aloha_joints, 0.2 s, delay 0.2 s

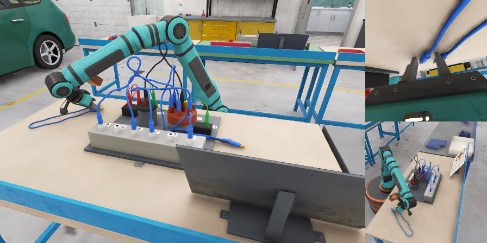R joints 39 25 88 -21 101 148, 550 -504 6, -64 6 -76, -10 -100 0, 41. Base. Camera 1303 220 485, -81 -29 -50, -34 94 0
[0.686, 0.432, 1.532, -0.374, 1.770, 2.590, 0.37, 0.000, 0.000, 0.000]

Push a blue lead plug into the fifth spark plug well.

[0.686, 0.431, 1.533, -0.374, 1.771, 2.590, 0.01, 0.000, 0.000, 0.000]
